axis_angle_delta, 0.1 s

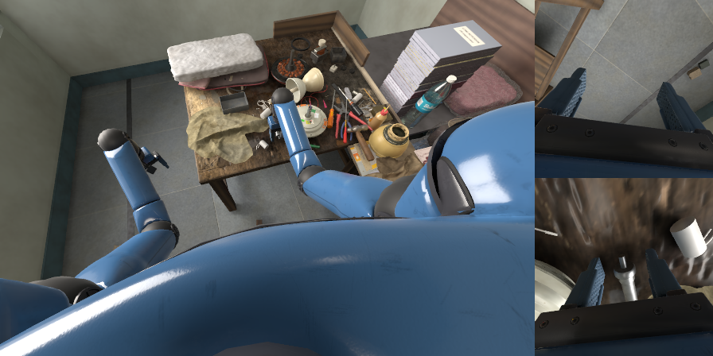R 585 -215 680, 0 0 -100, 0 100 0, 56. L 532 327 714, 0 0 -100, -48 88 0, 94. Camera 87 -16 1434, 38 -11 -92, -28 -96 0

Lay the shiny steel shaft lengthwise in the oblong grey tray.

right position: 0.0 0.0 0.0; gripper: 1.6
left position: 0.0 0.0 0.0
